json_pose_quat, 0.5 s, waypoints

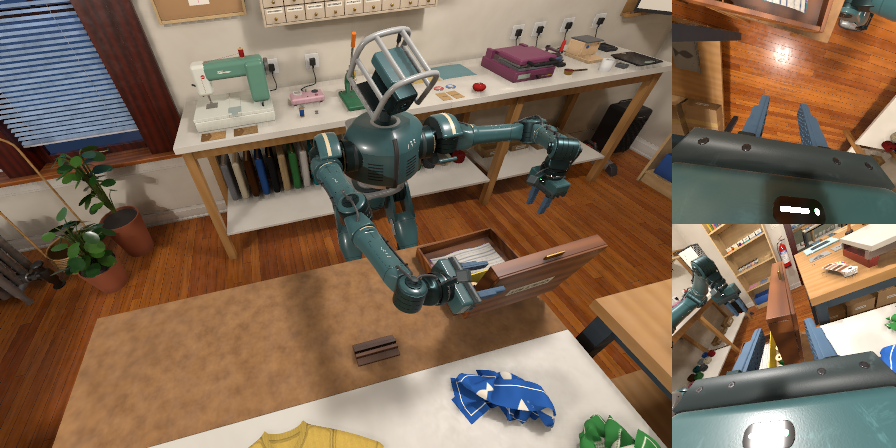R 640 35 264, -8 98 -20, 98 5 -17, 55. L 367 406 160, 0 1 -100, -100 -2 0, 40. Base. Camera 985 -367 864, -71 12 -69, 23 97 -6
{"right": {"position": [0.640, 0.035, 0.264], "rotation": [0.502, -0.573, -0.520, -0.386], "gripper": 0.055}, "left": {"position": [0.367, 0.406, 0.160], "rotation": [0.005, -0.714, 0.700, 0.004], "gripper": 0.040}, "base": [0.000, 0.000, 0.000]}

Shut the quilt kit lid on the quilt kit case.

{"right": {"position": [0.643, 0.040, 0.266], "rotation": [0.486, -0.593, -0.501, -0.401]}, "left": {"rotation": [0.004, -0.714, 0.700, 0.005]}}
